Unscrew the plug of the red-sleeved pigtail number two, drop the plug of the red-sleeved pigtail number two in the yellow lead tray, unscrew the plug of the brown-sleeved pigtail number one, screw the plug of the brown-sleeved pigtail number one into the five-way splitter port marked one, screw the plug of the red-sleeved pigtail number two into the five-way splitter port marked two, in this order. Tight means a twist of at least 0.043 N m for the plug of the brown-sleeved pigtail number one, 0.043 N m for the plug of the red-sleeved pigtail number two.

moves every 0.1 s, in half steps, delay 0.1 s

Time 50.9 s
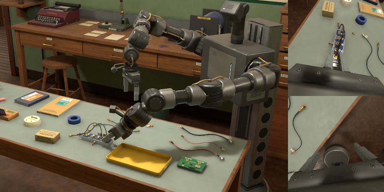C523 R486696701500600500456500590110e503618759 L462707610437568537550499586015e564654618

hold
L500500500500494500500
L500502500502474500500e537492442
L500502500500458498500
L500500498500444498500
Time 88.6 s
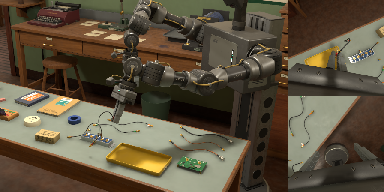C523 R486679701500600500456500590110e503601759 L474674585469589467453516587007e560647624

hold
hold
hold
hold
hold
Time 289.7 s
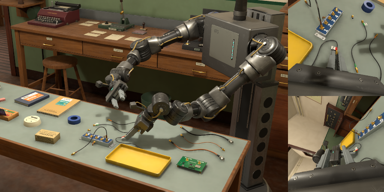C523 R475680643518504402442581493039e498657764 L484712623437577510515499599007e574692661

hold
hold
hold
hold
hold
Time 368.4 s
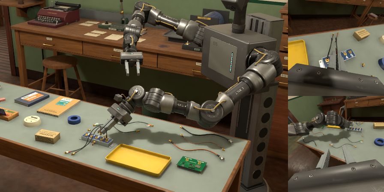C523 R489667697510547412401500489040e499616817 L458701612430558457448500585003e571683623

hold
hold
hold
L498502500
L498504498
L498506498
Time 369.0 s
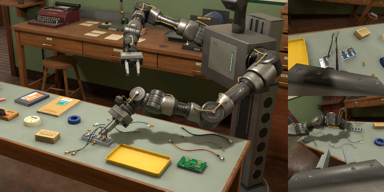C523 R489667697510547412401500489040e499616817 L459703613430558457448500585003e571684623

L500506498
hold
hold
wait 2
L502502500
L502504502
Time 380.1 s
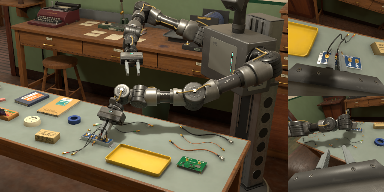C523 R489667697510547412401500489040e499616817 L457707610462561431412499548008e556671644

L497500504500534500500
L497500504500544500500
L499500504498550500500
L499500504498548500500e542532445
L500500502498540500500
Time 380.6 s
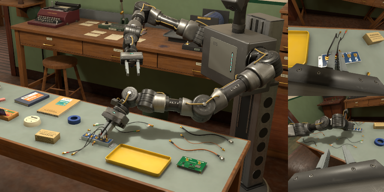C523 R489667697510547412401500489040e499616817 L457707611439561449435499576008e566682629

L500500502498530500510
L500500502498516500505
hold
L500500500500492500500
L503498496500480500500
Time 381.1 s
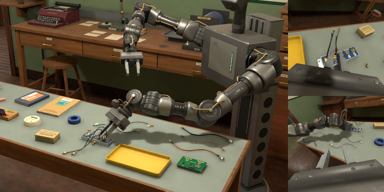C523 R489667697510547412401500489040e499616817 L457707611434561456445500583013e569683626

L502498498500466500500
L502500498500456500500
L500500498500450500500
L502500498500450500500
L502496498500458500500
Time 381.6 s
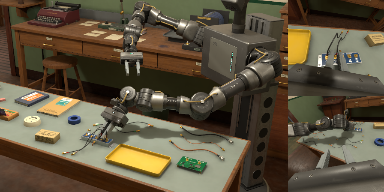C523 R489667697510547412401500489040e499616817 L457707611450561439422500563013e563679634

L504496499500470500487
L502498500500484500500
L500500500500496500500
L500500502500508500500
L500500502500520500500
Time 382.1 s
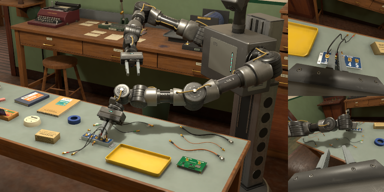C523 R489667697510547412401500489040e499616817 L457706611461561431413500549007e556672644

L498500502500532500500
L498500502500544500500
L498500502498550500500
L498500502498548500500
L500500502498540500500e533522460
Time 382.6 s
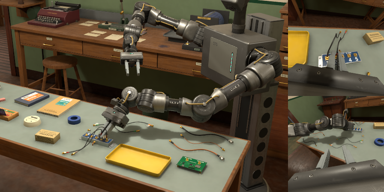C523 R489667697510547412401500489040e499616817 L457707611440562449435500576007e566682630

L500500502498530500500
L500500502498518500500
hold
hold
hold
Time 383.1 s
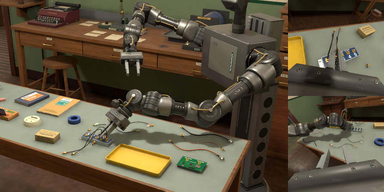C523 R489667697510547412401500489040e499616817 L457707611433561458446500584007e569683626

L500500500500500500510
L500500500502496500505
L500500500502488500500
L502500498500478500500
L502500498500470500500
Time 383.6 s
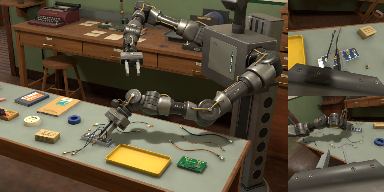C523 R489667697510547412401500489040e499616817 L457707611435562455442500582012e568683627

L502500498500468500500
L500498500500476500500
hold
hold
hold
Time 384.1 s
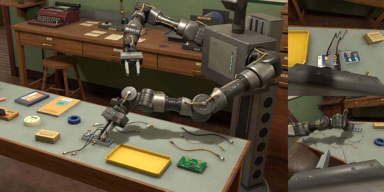C523 R489667697510547412401500489040e499616817 L457707611445562444429500570012e564680632

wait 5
L502498500
hold
hold
hold
L503500505
L507502508
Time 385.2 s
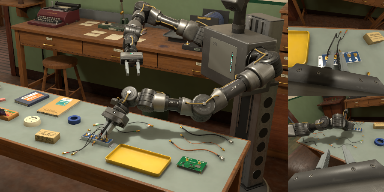C523 R489667697510547412401500489040e499616817 L457706611445562444429500570012e564680632

L504502509
L499500506
L494500501
L491500494
L489500492
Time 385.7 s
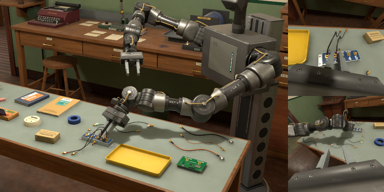C523 R489667697510547412401500489040e499616817 L457707612445562444428500570013e564680632

L488498491
L489498492
L493498494
L497500495
L501500496
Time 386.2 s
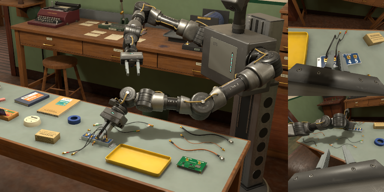C523 R489667697510547412401500489040e499616817 L455707610445562444429500570013e563678633

L506500501
L511500506
L514500511
L512500513
L506500511
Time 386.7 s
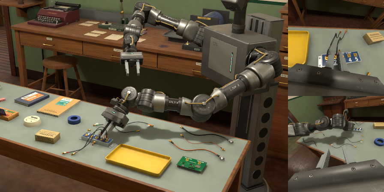C523 R489667697510547412401500489040e499616817 L457707611445561444429500570012e564680632

hold
L496500501
L493500496
L489500492
L488500491
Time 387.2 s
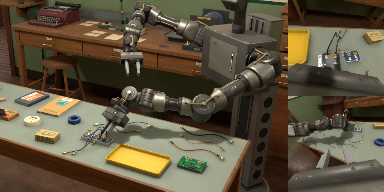C523 R489667697510547412401500489040e499616817 L457707612445562444428500570013e564680632

L488500491
L491498494
L497498495
L501498496
L506500501
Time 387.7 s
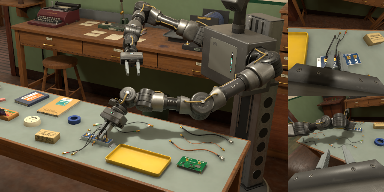C523 R489667697510547412401500489040e499616817 L455707610445562444429500570012e563678633

L511500506
L511500508
L507500504
hold
L502500500
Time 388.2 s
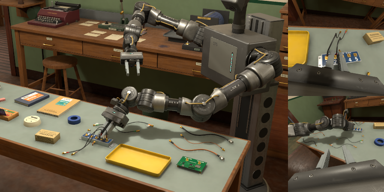C523 R489667697510547412401500489040e499616817 L457707611445561444429500570012e564680632

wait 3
L503500505
L505500507
L502500509
L497500505
L494500501
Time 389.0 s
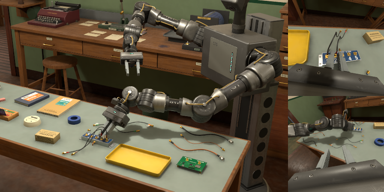C523 R489667697510547412401500489040e499616817 L458707612445561444429500570012e564681632

L491500496
L489500494
L487500493
R500500500 L489498494
L491498494
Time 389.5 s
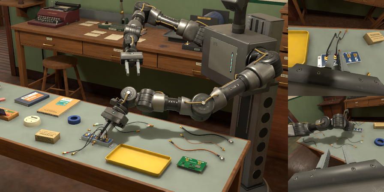C523 R489667697510547412401500489040e499616817 L456707611445562444428500570013e563679633

L495498495
L501498496
L508500502
L511500508
L514500511
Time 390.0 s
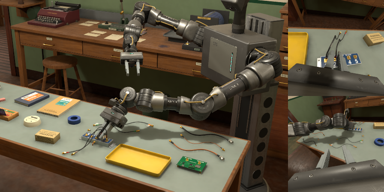C523 R489667697510547412401500489040e499616817 L456707610445562444429500570012e563679633

R500500500 L512498513
L506500509
L498500508
L494500501
L490500498
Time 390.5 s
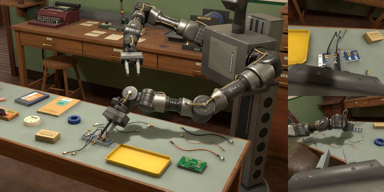C523 R489667697510547412401500489040e499617817 L458707612445561444428500570013e564681632

L487500493
R500500500 L487500493
L489498494
L491498494
L495498495
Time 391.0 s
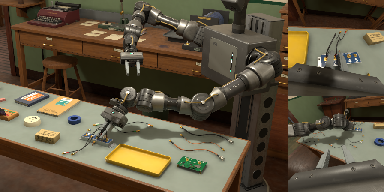C523 R489667697510547412401500489040e499617817 L456707611445562443428500570013e563679633

L501500496
L506500501
L511500506
L514500511
L512500513
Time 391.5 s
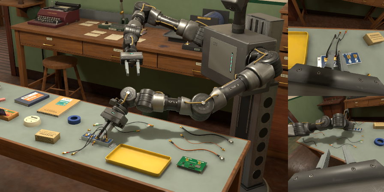C523 R489667697510547412401500489040e499617817 L456707611445562444429500570012e563680633

R500500500 L506500511
R500500502 L498500508
L494500501
L491500496
L487498493
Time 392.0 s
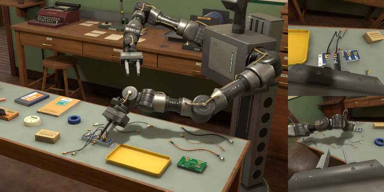C523 R489667697510547412401500489040e499617817 L457707612445562443428500570013e564680633

R500500500 L487498493
L489498494
L491498494
L495498495
L501498496
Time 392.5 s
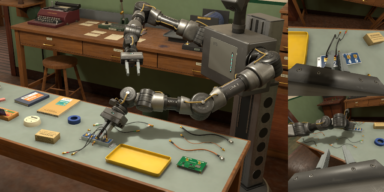C523 R489667697510547412401500489040e499617817 L456707610445562444428500570013e563679634

L508500502
L511500506
L514500511
L512500513
L506500509
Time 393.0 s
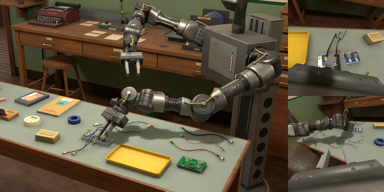C523 R489667697510547412401500489040e499617817 L457707611445561444429500570012e564681632

L498500508
L494500501
L491500496
L487500493e494482501
L487500493e494484501
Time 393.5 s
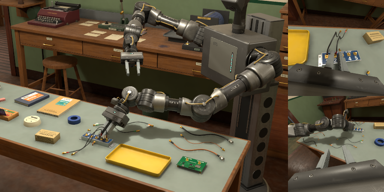C523 R489667697510547412401500489040e499617817 L457707612445562444428500570013e564680633

L489498494
L491500494
L495498495
L501500496
L508500502
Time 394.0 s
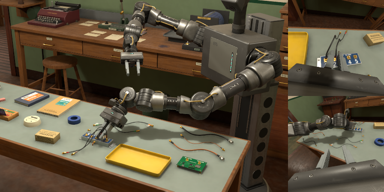C523 R489667697510547412401500489040e499617817 L455707610445562444428500570013e562678633

L511500506
L511498508
L507498506
R500500500
hold
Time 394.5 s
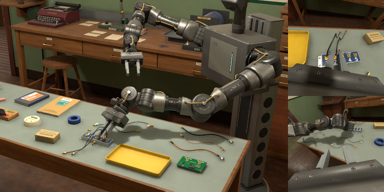C523 R489667697510547412401500489040e499617817 L457706611445561444429500570012e564680632

L500500500
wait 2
L503500505
L507500508
hold
L502500502
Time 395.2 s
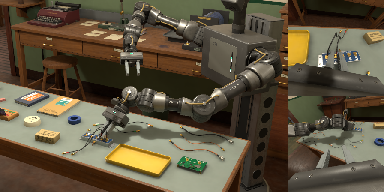C523 R489667697510547412401500489040e499617817 L458707612445562444429500570012e564680632

L498500502
L497500504
L497500504
hold
hold
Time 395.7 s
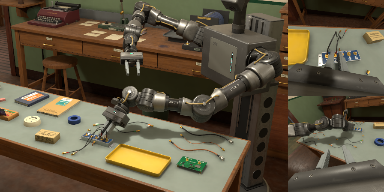C523 R489667697510547412401500489040e499617817 L458707612445562444428500570013e564680632

hold
R500500500
L498500502
L496500499
L493500496
L491498494
L491498494
L491498494
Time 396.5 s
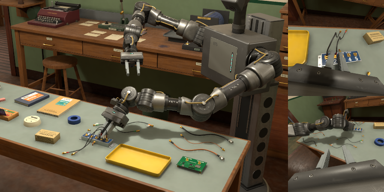C523 R489667697510547412401500489040e499617817 L457707611445562444428500570013e564680632

L491498494
L491498494
hold
hold
L498500502
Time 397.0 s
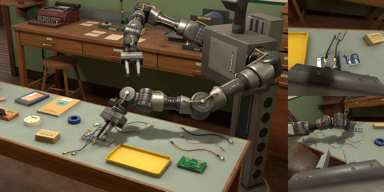C523 R489667697510547412401500489040e499617817 L455707610445562444429500570013e562678633

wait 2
L500500500
L502500498
hold
L502500498
L506500501
L507500504
L509500506
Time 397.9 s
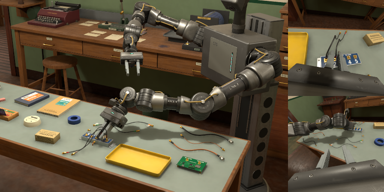C523 R489667697510547412401500489040e499617817 L456707610445561444429500570012e563678633

L507500508
L505500505
hold
hold
hold
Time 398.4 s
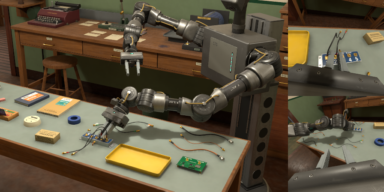C523 R489667697510547412401500489040e499617817 L457707611445562444429500570012e564680632

L502498502
L501498504
L501500504
L497500504
L494500501
L493498496
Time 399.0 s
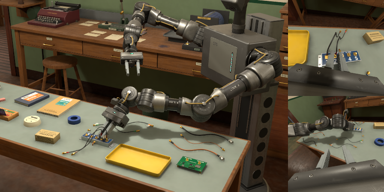C523 R489667697510547412401500489040e499617817 L457707612445562444428500570013e564680632

L491498494
L489500492
L493500492
L501500496
L509500504
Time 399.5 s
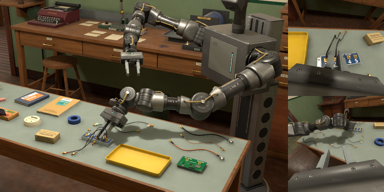C523 R489667697510547412401500489040e499617817 L456707610445562444429500570012e563678633

L514500509
L510500510
L501500506
L494500501
L491500496
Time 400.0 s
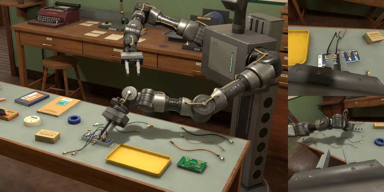C523 R489667697510547412401500489040e499617817 L457707612445562444429500570013e564680632

L489498494
L491498492
L495498493
L501500496
L507500504
